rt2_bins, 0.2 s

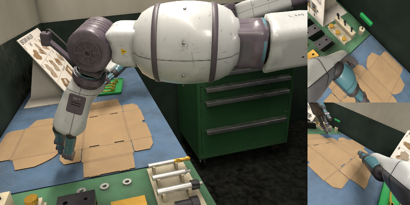R 983 -107 881, 0 19 -98, 91 41 8, 31, tips 70 129 92, 37 174 124, 6 186 130. L 1050 261 954, 21 -78 -59, -31 -62 72, 119, tips 21 14 152, 30 -130 154, 6 -130 154. Base. Camera 848 883 1243, 0 -93 -38, -100 3 -9

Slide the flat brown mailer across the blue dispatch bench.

0 136 128 117 128 128 128 191 129 127 128 128 128 128 128 124 132 128 128 128 128 128 128 0 128 128 128 128 128 128 128 128 128 128 128 128
